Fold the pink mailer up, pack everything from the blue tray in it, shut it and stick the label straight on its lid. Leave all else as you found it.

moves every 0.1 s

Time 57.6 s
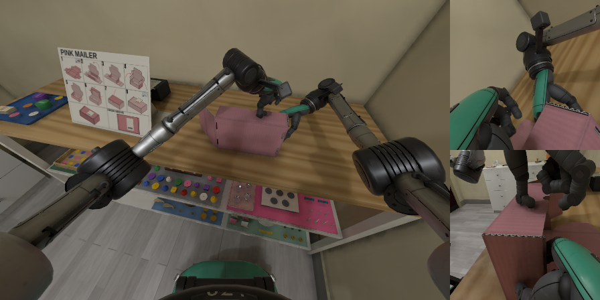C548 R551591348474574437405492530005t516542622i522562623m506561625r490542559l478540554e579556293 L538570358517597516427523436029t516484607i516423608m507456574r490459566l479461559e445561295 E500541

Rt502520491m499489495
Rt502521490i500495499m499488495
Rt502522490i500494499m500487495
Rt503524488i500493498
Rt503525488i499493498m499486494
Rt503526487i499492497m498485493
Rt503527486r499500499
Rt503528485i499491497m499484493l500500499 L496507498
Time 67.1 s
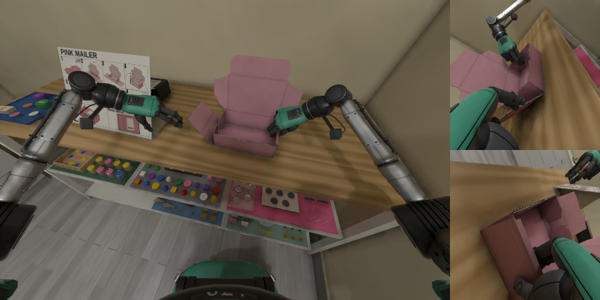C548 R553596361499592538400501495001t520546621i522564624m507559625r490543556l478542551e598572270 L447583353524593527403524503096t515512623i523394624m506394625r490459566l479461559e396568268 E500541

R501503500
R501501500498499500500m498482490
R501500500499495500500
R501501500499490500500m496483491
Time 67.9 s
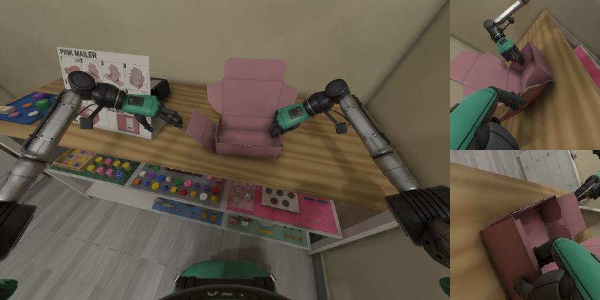C548 R553596361491593536403500475001t520545622i521564624m508559625r490543556l478542551e595570274 L447583353524593527403524503096t515512623i523394624m506394625r490459566l479461559e396568268 E500541

R500500500t490521488i500487495m498486493l500500499
Rt490525486i499485495m498485493
Rt492528484m497484492
Rt490521489i499489497m498487494
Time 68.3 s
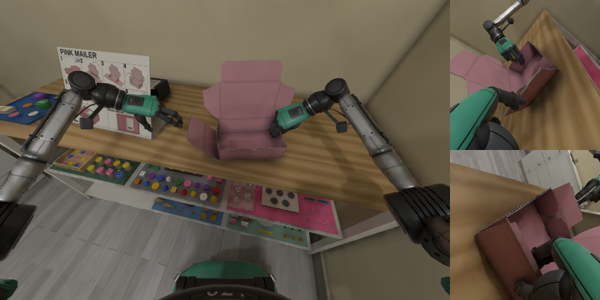C548 R553596361490593536404500474002t519544622i522563624m507560625r490543555l478542550e595570275 L447583353524593527403524503096t515512623i523394624m506394625r490459566l479461559e396568268 E500541

Ri500489496
Rt491521489m499486493l501500501
Rm500485492
Rt493526486i499487495m499483491
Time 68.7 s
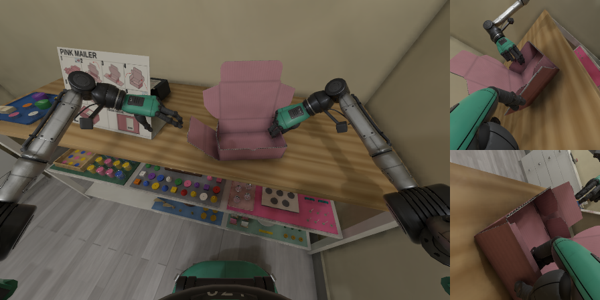C548 R553596361490593536403500474003t518544622i522563624m507560625r490543555l478542551e595570275 L447583353524593527403524503096t515512623i523394624m506394625r490459566l479461559e396568268 E500541

Rt495530482i499485494m498482490
Rt496533480i499484494m498481490
Rt496530482i499485494m501480488
Rt495523488i499489496m504481489
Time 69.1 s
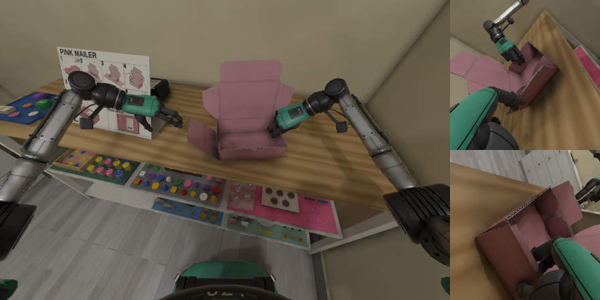C548 R553596361490593536403500474002t516544622i522563624m503559625r490544556l478542551e595570275 L447583353524593527403524503096t515512623i523394624m506394625r490459566l479461559e396568268 E500541

Rt495522489m504482490
Rm500485492
Rt495524487m497488494
Rt496528484i499489496
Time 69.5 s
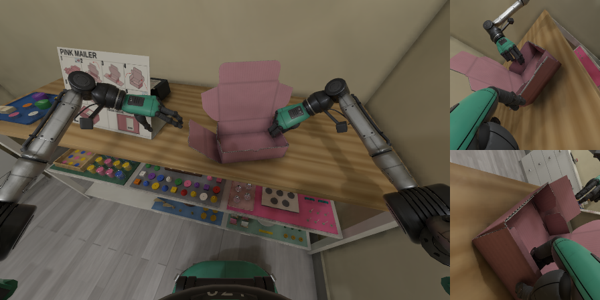C548 R553596361490593536403500474003t515543623i521562624m506560625r490544556l478542551e595570275 L447583353524593527403524503096t515512623i523394624m506394625r490459566l479461559e396568268 E500541

Rt497524488i500491497m499486493
Rt498525487i500489497m499484492
Rt499528484i499487495m499482490
Rm499482491
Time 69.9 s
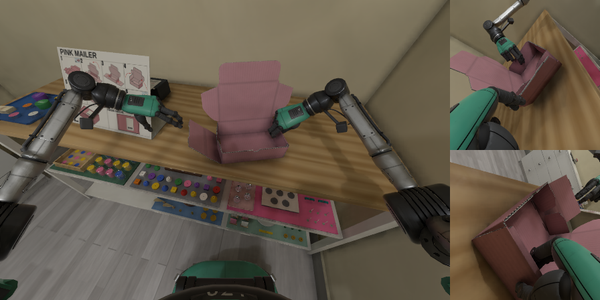C548 R553596361490593536403500474003t516543623i522562624m509560625r490544556l478542551e595570275 L447583353524593527403524503096t515512623i523394624m506394625r490459566l479461559e396568268 E500541

Rt499529484m498483492
Rt500532481i499486495 Lt500498501i500503501m500503500
R500502500 L501501499
R500504500 Lt500495502i500501501m500502500
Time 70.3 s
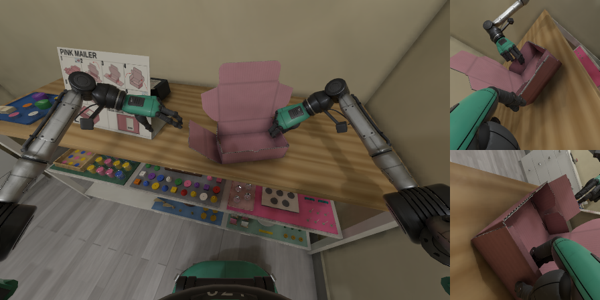C548 R553596361490593536403500474003t517544622i523562624m509560625r490544556l478542551e595570275 L447583353524593527403524503096t515510624i523397625m506396625r490459566l479461559e396568268 E500541

Rt500530483 L501502499500499500500i500502500
L501502499t500490502i500504501m500503500r500500499
L502502499t500499500i501500500m500501500r500501500
L502502500t500498499i501502499m500505500
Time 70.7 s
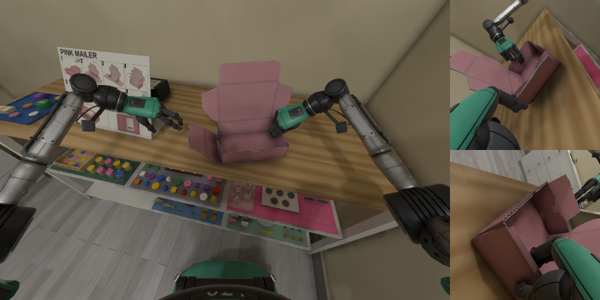C548 R553596361490593536403500474003t517544622i523562624m509560625r490544556l478542551e595570275 L448584353524593527403524502089t515504625i524402627m506398625r490460566l479461559e396569267 E500541

Rt501529483i498487495 L502502500t500499499i500503499m500505500
L502502499i500507499m500506500
Rt502530483 Lt500495500i500502499m500505500r500499500e497498498
L501501499t500495500i500503500m500505500
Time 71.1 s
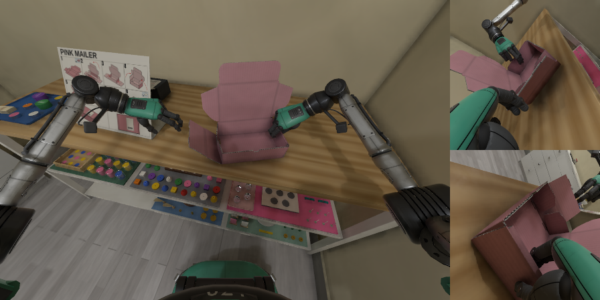C548 R553596361490593536403500474003t517544622i522562624m509560625r490544556l478542551e595570275 L448585352524593527403524502079t515500625i524407625m506405625r490460566l479461559e396569267 E500541

L501501499500499500500t500495500i500504500m500505500
L502503499t500496500i500505500m500505500
L502503500t500496500i500504500m500505500
L502503500t500496500i500504500m500505500
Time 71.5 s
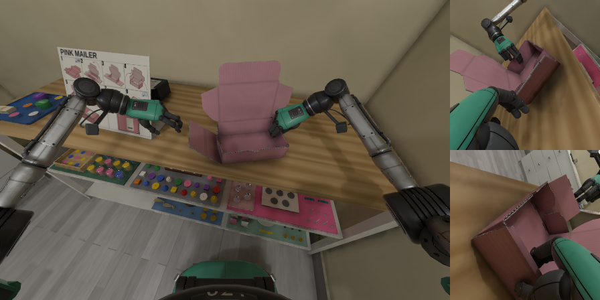C548 R553596361490593536404500474003t517544622i522562624m509560625r490544556l478542551e595570275 L449586352523593527403524501068t515495624i524412626m506411625r490459566l479461559e395569266 E500541

Rt503529483 L504505500t500496500i500505500m500505500
L506509500t500496500m500505500
L506511500t500496500i500505500m500505500
L506511501t500496500i500505500m500505500
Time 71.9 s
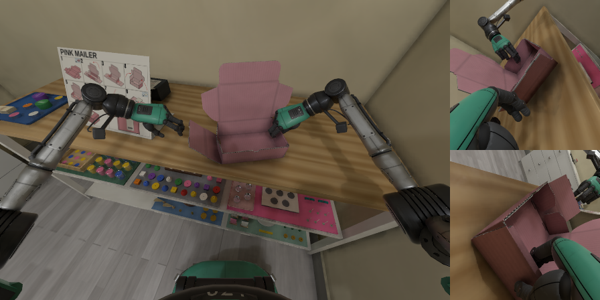C548 R553596361490593536404500474003t518544622i522562624m509560625r490544556l478542551e595570275 L451590352523593527403524501058t515490624i524418626m506417625r490459566l479461559e396571265 E500541

R500504499 L509511501t500496500i500505500m500505500
Rt504530483i499488496m496483491 L512511501t500496500m500504500
L516507501t500496500i500502500
L519500501500500499500t500493499i500504499m500504499r500500499
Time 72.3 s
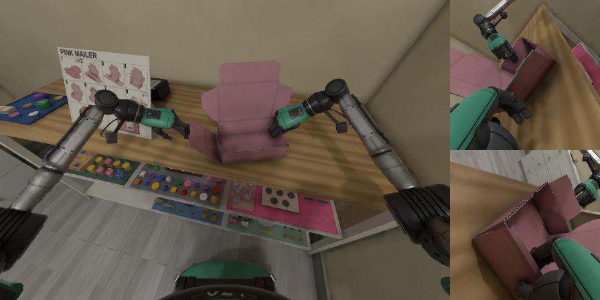C548 R553596361490593536404500474003t517544622i522563624m506560625r490544556l478542551e595570275 L457594352524593527403524501049t515486624i524422625m506422625r490459566l479461559e398573266 E500541

Rm499481491 L521491502t500486498i499508499m500508498r500500497l500499498
L521485502500501498500t499500500i500499500m501500500r499500500l500500501
L522481501500501497500i500497501m500497501r500500501l500500501
R500505499499500499500t504530483i498488495m494484492 L522481501t500507501
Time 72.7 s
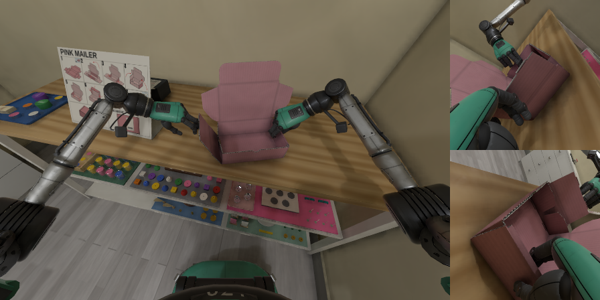C548 R553596361490593536404500474003t519543622i523562624m511560625r490544556l478542551e595570275 L467587353527593527404527502045t515483624i523423626m506423625r490460566l478461560e402573269 E500541

L522480501501500498500
L522481501501501498500m500499500
R500504500m499481490 L521484502501501498500m500499500
L522488503t500501500i500499500m500498500
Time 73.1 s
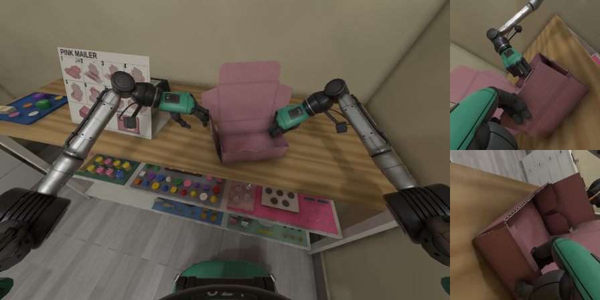C548 R553596361491593536404501473003t518544622i522563624m508560625r490544556l478542551e595570275 L476580353529592528404529503047t515484624i523422626m506422625r490459566l478461560e406572274 E500541

Rt507530482i499488496 L523493503501500499500
Rm496483491 L524496503502500500500t500502500i500498500m500497500
L524497502502499501500
L524498502502499501500t500502500m501497500
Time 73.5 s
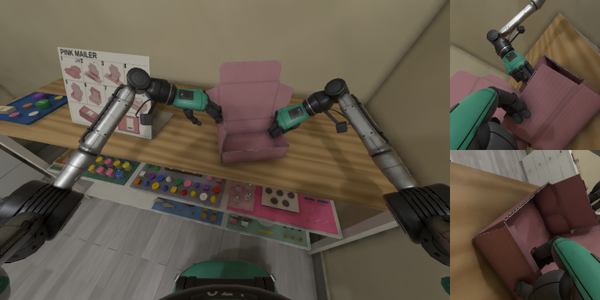C548 R553596361491593536404501473003t518544622i521563624m506560625r490544556l478542551e595570275 L486578355528591530404529503050t515486624i523420626m506421625r490459566l478461560e410572278 E500541

Rm499481490 L522500503503500501500i500498500m501496500
L520502503503500501500t500502500m501495500
L517506502502500501500t500502500i500496500m500494500
Rm495484492 L515509502502499502500m500498500
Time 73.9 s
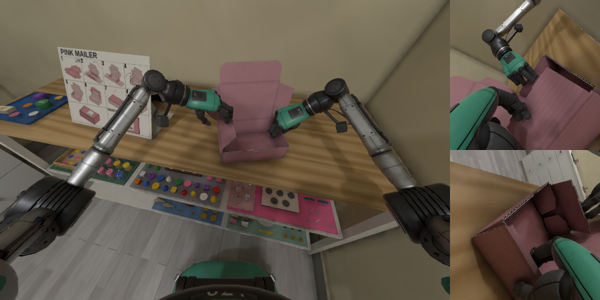C548 R553596361491593536404501473002t519543622i522562624m510560625r490544556l478542551e595569275 L494579356527591533404527504054t515488624i523422625m507415625r490459566l478461560e415572280 E500541

L514512502502499503500t500503500i501491500
L513515501502498504500i501490500
Rt507530482m499481490 L510520501501498505500i501491500
L508523501500497507500t500498500i500498500m499502500
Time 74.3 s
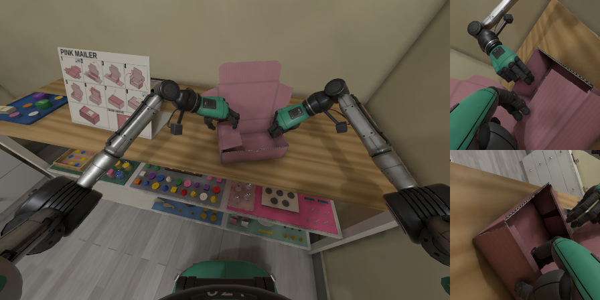C548 R553596361491593536404501473002t519544622i521563624m508560625r490544556l478542551e595570275 L499586356520591535402520502061t515490624i524414625m507416625r490459566l478461560e418573281 E500541

L505523500499496509500t500495500i500503500
Rm496483491 L503520499499496510500t501486499i499509500m499506499r500500498l501500498
L501516499498496511500t501477496i499514499m500510498r500500497l501500497
L500512500498496511500t503466491i499520497m500517496
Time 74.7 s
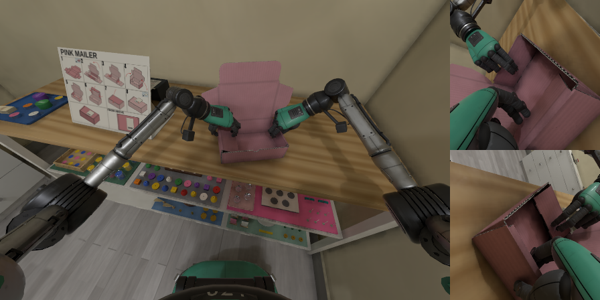C548 R553596361491593536404501473003t519544622i522562624m508560625r490544556l478542551e595570275 L499594356503594534400505496043t514480623i523421625m506424624r490459564l479461558e420573282 E500541

L500509500498497510500t504467490i499519497r500500497l501500497
L501509499498497509500t505466489i499518497m500514497r500500497
L504509499498498508500t505472491i499514497l500500498
L505509499498498508500t506477493i499509498m500505499r499500497l500500498
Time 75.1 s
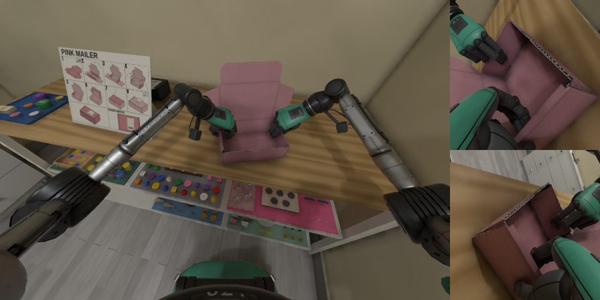C548 R553596361491593536404501473003t519544622i522562624m508560625r490544556l478542551e595570276 L497596356488594532401491491017t512470622i522437623m506439621r491460561l479461555e422571285 E500541

L504508499498499506500t505481495i500505499m500500501l500500498
L503508499498499503500t505482495i500502500r500499497l500499498
Rt507531481m497482491 L502506500499500500500i500501500m500498501l500499498
L501506500499501498500t505481494i500502500m500501500r500499498
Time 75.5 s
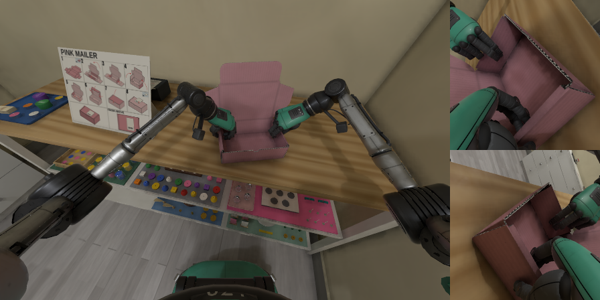C548 R553596361491593536404501473002t519544622i522562624m509560625r490544556l478542551e595570276 L497597356484594531401487489016t513468622i522437623m506438622r490459558l479460552e423570286 E500541

L500505500499502497500t506474489i500507498m500505498r499499498l500499499
L500505500499502497500t505474489l500499499
L499505500500502495500t506470487i499514496m499511496r500499499
L498504500500503492500r500498499l500499499
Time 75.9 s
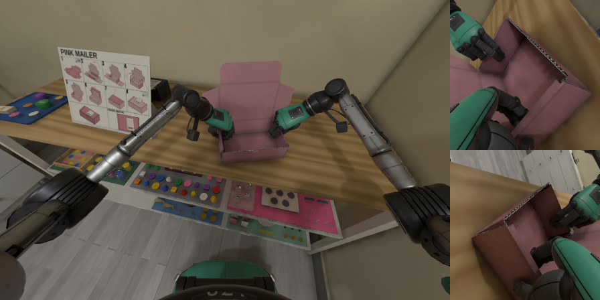C548 R553596361491593536404501473002t520544622i522562624m509560625r490544556l478542551e595570276 L495597356491594532401494491010t513464621i523438623m506440622r490458556l478459551e421571284 E500541

L498502500500504490500i498514496m499511496
L497502500500504490500i498515495
L498502500500503493500m500512495
Lt505475489i498516494
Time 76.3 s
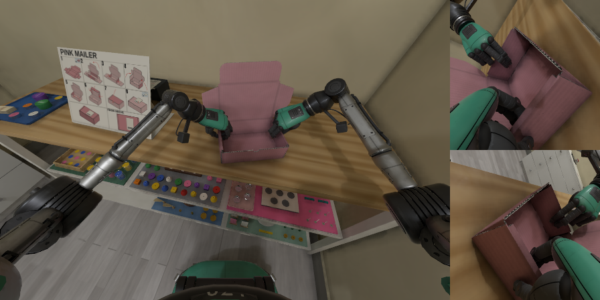C548 R553596361491593536404501473002t520544622i522562624m509560625r490544556l478542551e595570275 L495597356504595532400505496008t513462621i523437624m505439623r490457556l478458551e418573281 E500541

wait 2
Lt506473487i498518493m500515493
Lt506471485i498519492m500516492
Lt506468484i497522491m499518491
L500503500
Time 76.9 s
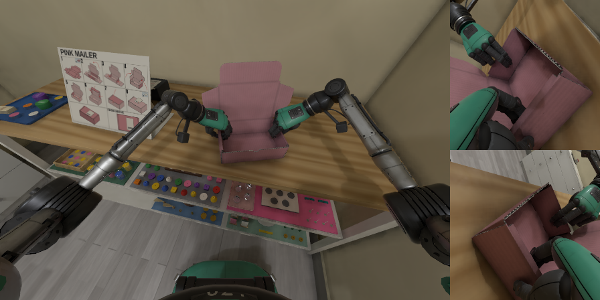C548 R553596361491593536404501473002t520544622i522562624m509560625r490544556l478542551e595570275 L495597356504595532400505495008t514461621i524438624m508439623r490457556l478458551e417573281 E500541

Rt508531481
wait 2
L502503500
L503502499500500501500t506471486i497520492m499517491
L504502499500499501500t505475489i497517494m499514493
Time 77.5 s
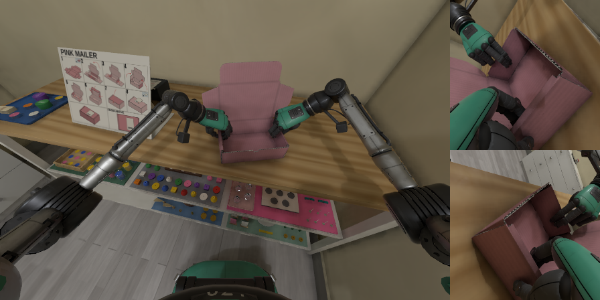C548 R553596361491593536404501473002t520544622i522562624m509560625r490544556l478542551e595569275 L495597355503594533400505495008t513462622i523439625m506440623r490457556l478458551e418573281 E500541

L505502498499499501500t503482493i498512496m500510495
L506502498t501493498i500504499m501503499
L506502498500500501500t501499499i501499500m501499500
L507501498500500501500t501499499i501498500m500498500
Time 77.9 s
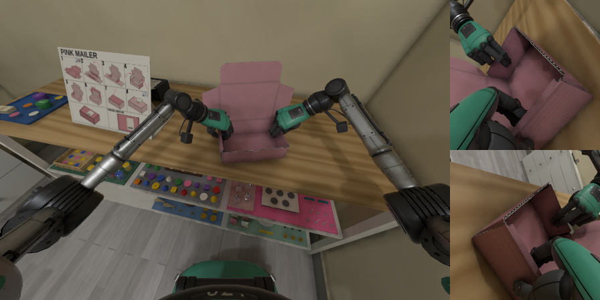C548 R553596361491593536404501473002t520544622i522562624m509560625r490544556l478542551e595569275 L496597355500595533400503493011t511466623i523440625m506441623r490457556l478458551e418573281 E500541

L507501498500499501500t502497499m500499500
L506500498i500498500m500498500
L506500498t503496499i500496500m500496501
L506500498500500501500t505504500i500490500m500488501r500501502l500501501
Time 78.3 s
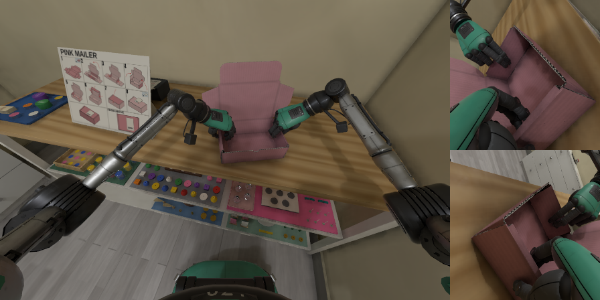C548 R553596361491593536404501473002t520544622i522562624m509560625r490544556l478542551e595569275 L498597354499594533400501492021t510472623i523435625m506438623r490457556l478458551e419573281 E500541

L506500498500499501500t506500500i500493500m500493501r500503503l501503503
L506500498t507505500i500489500m500491501r500501505l500501504
L505500498500499500500t506503500i501492500m500496501r500503505l501502504
L505499498500499501500t505508500i501488500m500493501r500501506l501501506
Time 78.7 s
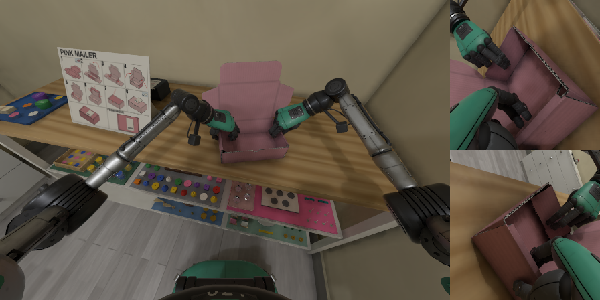C548 R553596361491593536404501473002t520544622i522562624m509560625r490544556l478542551e595569275 L499597354497594533400500490041t515480624i523423625m506427625r490459561l478460555e420573282 E500541

L504499498500499502500t504504500i501494500m500498500r500501505l501501504
L502501499499498504500t502502500i500502500
Rt508532480i499489496m496481490 L500504499498498506500t498499500i500507500m500501500r500500502l500500502
L498505500498498508500t497498500i499504500
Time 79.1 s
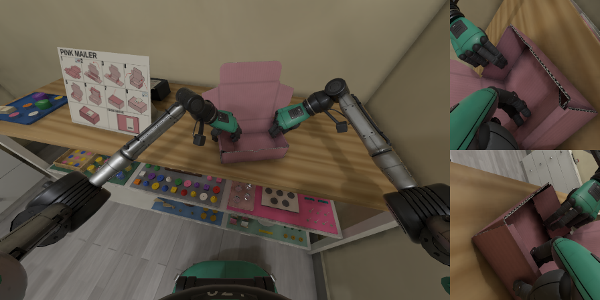C548 R553596361491593536404501473002t520544622i522562624m510560625r490544556l478542551e595569275 L500597353491594532401494488048t518485624i524421625m506425625r490460565l479461559e422573283 E500541

L497505500498497507500t498490499m500503499r500500499l500499500
L497504500499498504500t499492499l500499498
L497502501t500493499i500501500m500503499r500499498
L497501501t500495500i500503500m500504500r500499498
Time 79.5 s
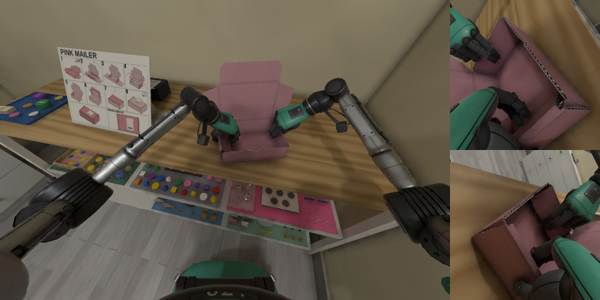C548 R553596361491593536404501473002t521544622i523562624m510560625r490544556l478542551e595569275 L498599353483594530402487486040t516479623i523421625m506426624r490460565l478460558e423572284 E500541

L497500501500500499500t500494500m500505500l501500499
L497500500500501497500t500494500i500503500r500500498l501500499
L496500500500502496500t500492499i500505500m500507499
L495499500501502494500t500491498i500506499m500507498l500500499
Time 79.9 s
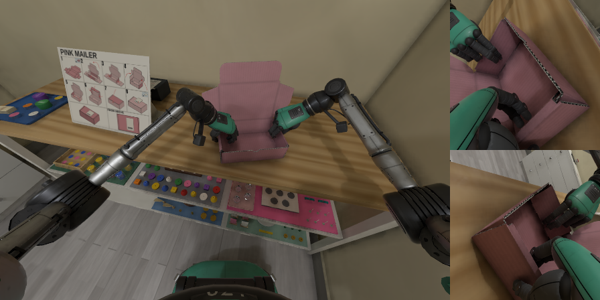C548 R553596361491593536404501473002t521544622i523562624m510560625r490544556l478542551e595569275 L497599353487595530401491487032t516473624i523425625m506429625r490459562l479460557e421572283 E500541

L495497500501502492500t500491498i500506499m500508498
L495497501501503491500t500490498i500506499m500508498l500500499
L495498501501503491500t501491498m500508499r500499499
L497498500501502494500t501490497i499505499m500508498
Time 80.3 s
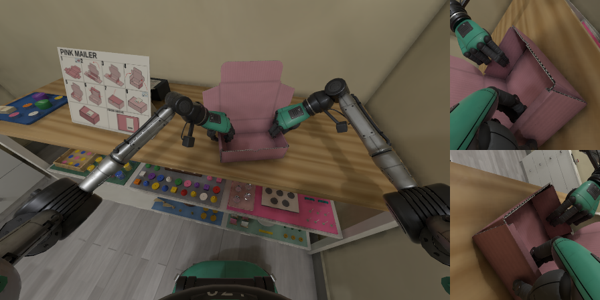C548 R553596361491593536404501473002t521544622i523562624m510560625r490544556l478542551e595569275 L496598353501595532400504491019t516467622i523432624m506434624r490459562l479460556e417574279 E500541

Lt501490497i499505499m500509497
Lt501490497i499505499m499509497r500500499l500499499
Lt501489497i500505499m499509497
Lt501487496i500504499
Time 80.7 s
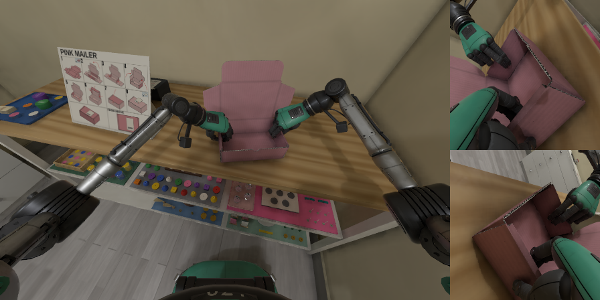C548 R553596361491593536404501473002t521544622i523562624m510560625r490544556l478542551e595569275 L495597353503595532401506492011t516464622i522437623m506439624r490459561l478460555e416575279 E500541

Lt502486495i500504499m500508497r500500499
Lt502485495i500504500m500509497l500500499
Lt502484494i500505499
Lt502483493i499505499m499510496
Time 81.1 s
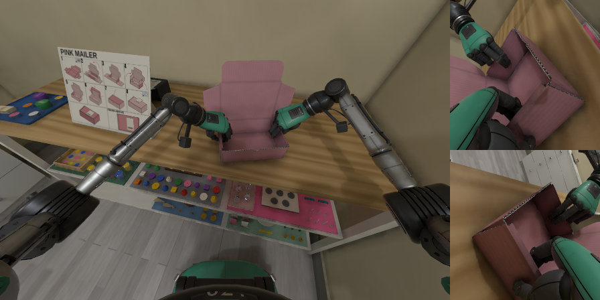C548 R553596361491593536404501473002t521544622i523562624m510560625r490544556l478542551e595569275 L495598353502595532401505491006t515462622i523441623m506441624r490459560l478459554e416575279 E500541

Lt502481492i499506498m499511495r500500499
Lt503480492
Rt508532480i498489497m495481490 Lt503479491i499506498m500511495r500499499l501500499
Lt503477490i499507498m499512494
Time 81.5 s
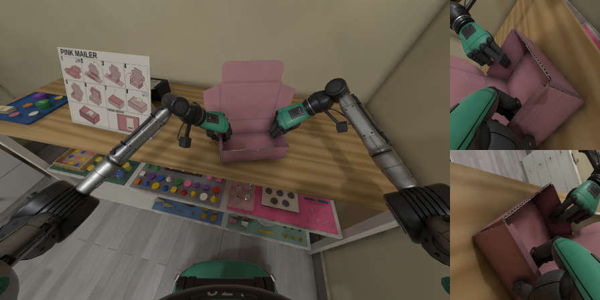C548 R553596361491593536404501473002t521544622i523562624m510560625r490544556l478542551e595569275 L495597353502595532401505492004t515461622i522442623m506442624r490459559l478460554e416575279 E500541

Lt504476490i499508498m499513494
Lt504475489m499514494
Lt504474488i499509497m500514493r499500499
Lt504473487i499509496m499515493
Lt504472486i499510496m499515492l500499499
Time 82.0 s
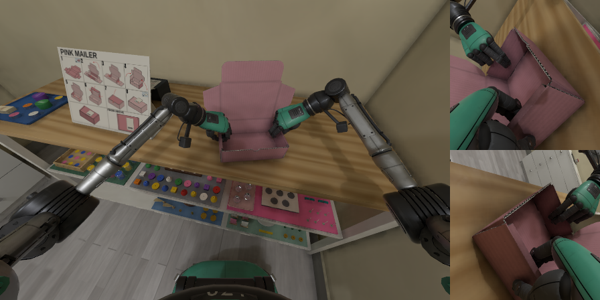C548 R553596361491593536404501473002t521544622i522562624m510560625r490544556l478542551e595569275 L495597353502595532401505492004t515461622i522443623m505443625r490458558l479459553e416575279 E500541

R499505500499502500500t508529483i499491497m495482491 L503501500499500501500t504471486r500499499
R499505499496507498500t507524487i499494498m495485492 L503503501496500505500t504475489i499508497m500513493r500499498l500499499
R500506498494511497500t505519491i500496499m497487494 L504504502494500507500t502480492i499505498m497510495l500500499
R500506498492513496500t504516493i500498499m501489495 L504503502496500505500t501484494i499503499m497508496l500500499
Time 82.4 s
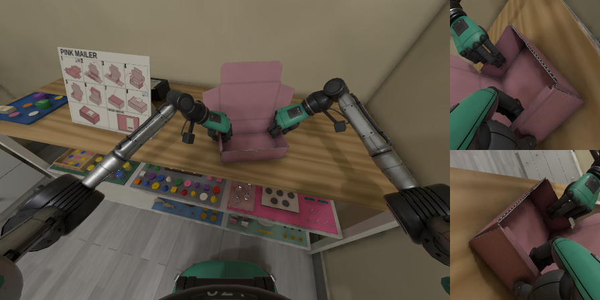C548 R553596360497595531401502484003t520543623i522562624m505560625r490544556l478542551e595569275 L495599353496596527400498492004t516462623i522443623m507443624r490457557l478459552e419573281 E500541

R500507498492513496500t504514494i500499500m501490496 L503503500t501487495i500501499m498507497
R500513498495509498500t503513495i500501500m500491496 L501507500t502488496m500505498
R501518498t503512495m500491497 L501513500t502490497i501500500
R501520499t503511495m500492497 L502517500t502491497m500504498
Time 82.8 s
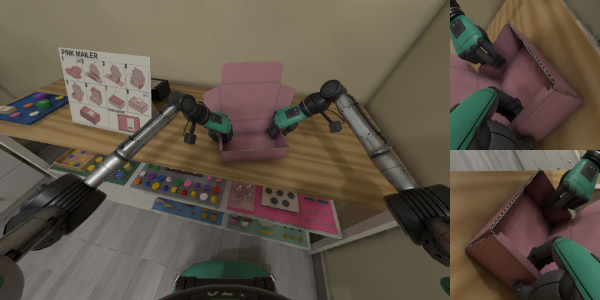C548 R553598361501596528400503493005t519541623i522563624m506560624r490544555l478542551e595570276 L496600354496596528400498492005t515463623i523442623m506444624r490457556l478459551e420573283 E500541

R501522499t497509496i501499499m500493498 L501518501i500499501m499503499
R502522499t497509497 L501518500t501490497
R502521499497500499500i501499500m499494499 Lt501490497m500503499
L500517500497500501500
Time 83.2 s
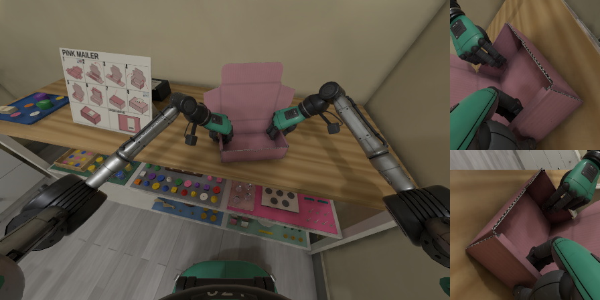C548 R553599361502596528400504493007t517539624i523562624m506558624r490544554l478542551e595570276 L496600354496596529400498492007t515464624i523441624m506444624r490457555l478458551e420574283 E500541

Lt502490497r500500501
Rm500496498
Rt499510496 Lt502491497
Lm500502499
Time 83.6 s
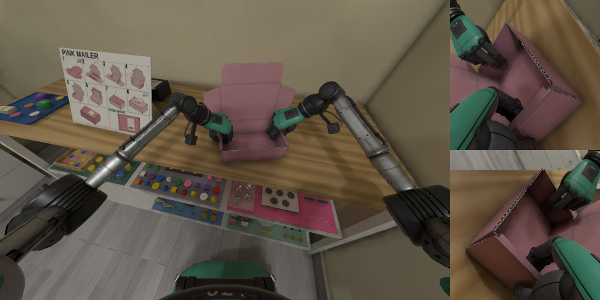C548 R553599361502596528400504493007t517539624i523562624m506559624r490544554l478542551e595570276 L496600354496596528400498492007t515465623i523441624m506444624r490456555l478458551e420573283 E500541

Ri500501500m500496499
Rt499507498m500497499 L500517500t501493498m500501500r500500501
Rt500502500i499500500m500499500 Lt500498500
Rt500499500i500501500m500501500r500500501 Lt500501500i500499500m500499500r500500501
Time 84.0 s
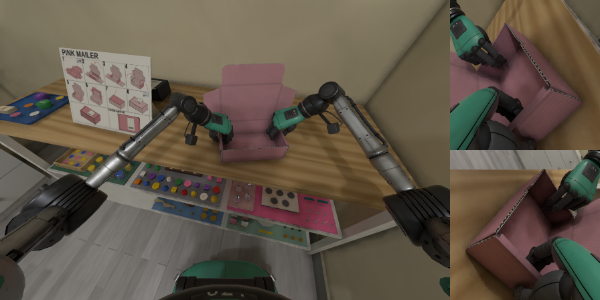C548 R553599361502596528400504493008t517537624i523563624m506559624r490543554l478542551e595570276 L496601354496596528400498492008t514466624i523441624m507444624r490456554l478459551e420573283 E500541

Rt500499500m500502500r500500501 Lt500501500i500498500m500498500
Rt500499500i501502500m500502500r500500501 Lt500501500r500500501
Ri501500500 Li500501500
R505517500i500498500 Lm500499500
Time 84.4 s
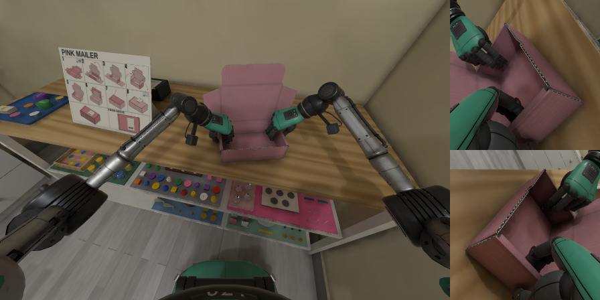C548 R552599360502596528400504493012t517535624i524564624m506561624r490543553l478542551e595571275 L497601354496596528400498492012t514468624i523440624m507442624r489457554l478459551e420574283 E500541

Ri500496500
Rt501501499i499496500 Lt501499499
hold
Lt501498499r500499502
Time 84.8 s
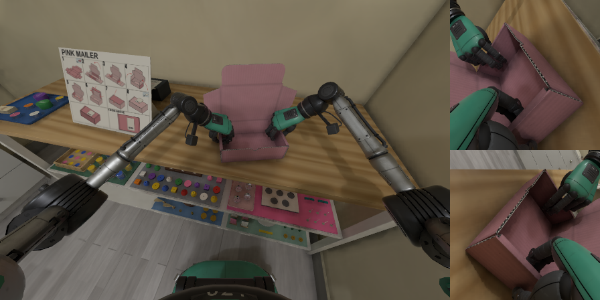C548 R552599360502596528400504493010t517535624i523560624m506561624r490543553l478542551e595571275 L497601354496596528400498492012t515468623i523441624m507442624r489457554l478459551e420574283 E500541

hold
Rr500501502
Lr500499503
R505515500 L498513500
